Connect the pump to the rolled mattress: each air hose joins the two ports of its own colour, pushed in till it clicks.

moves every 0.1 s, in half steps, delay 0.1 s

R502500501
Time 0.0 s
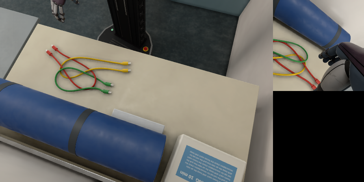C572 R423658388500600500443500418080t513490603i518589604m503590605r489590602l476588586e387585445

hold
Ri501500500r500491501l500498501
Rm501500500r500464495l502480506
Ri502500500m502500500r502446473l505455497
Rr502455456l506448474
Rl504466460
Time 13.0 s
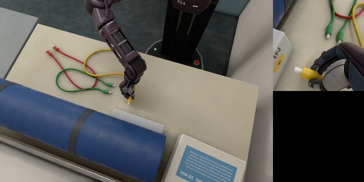C572 R482706311528582451424550541010t512528604i521551605m506551606r491536547l482535543e460634377

hold
hold
R499508493504502497500
R497516483509502495500
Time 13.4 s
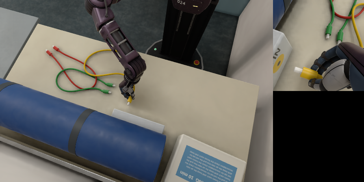C572 R482706311528583451424550541010t512528604i521551605m506551606r491536547l482535543e460634377

R494522475512502494500
R494520471512502494500
R493514472
R493506477504500497500
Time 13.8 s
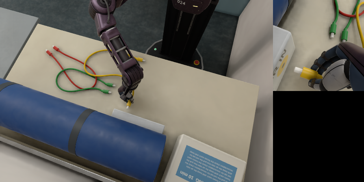C572 R480711306530585457427550546010t512528604i521551605m506551606r491536547l482535543e464639372

R495500482
R497498488
R498498490
R498498490499502502500
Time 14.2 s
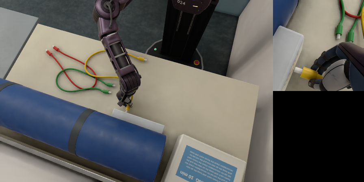C572 R479711302531585458427550547010t512528604i521551605m506551606r491536547l482535543e466640371

R500498491
R500498491
R499498493t503519493i498491497m499490495
Rt504521492i498490497m499489495
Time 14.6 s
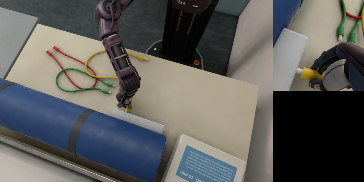C572 R478711301531585457427550547010t511528604i520551605m506551606r491536547l482535543e467641370

Rt504523491i498489496m499488494
hold
hold
R500498491t505528488i497486495m499485493
R500498487t506529486
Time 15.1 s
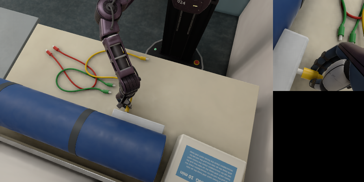C572 R478711301531585457427550547010t510528604i520551605m506551605r491536547l482535543e467641370

R501498485i497485494
R502498486499500502500t506529486m498484492
R503498484503500512500
R506498483509498524500e546490469
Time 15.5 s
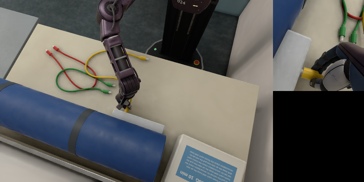C572 R478711300530586458427549548009t510529604i519552605m508551606r491536547l482535543e469642368

R508496479510498531500e559482464
R507496477509500533500
R505496476508500535500
R506500478511498534500
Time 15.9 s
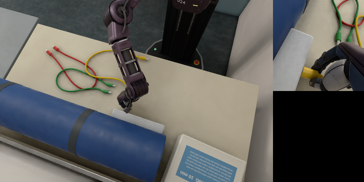C572 R478711299512593465419530551010t511529604i519552606m509551605r491536547l482535543e480640362

R505502480511498534500e570510469
R506504478509498533500e575506473
R503502479504498524500e556504480
hold
